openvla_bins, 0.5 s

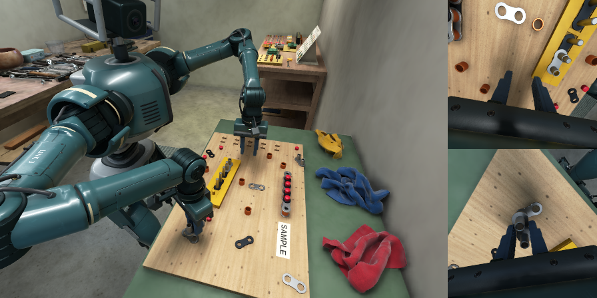R -77 203 601, -1 81 59, -63 -46 62, 23. L 91 8 829, -1 81 58, -98 -12 16, 35. Base. Camera 1444, 1 -81 -59

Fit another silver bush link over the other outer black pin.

149 73 174 128 94 103 0 219 122 143 129 99 107 81 128 128 128
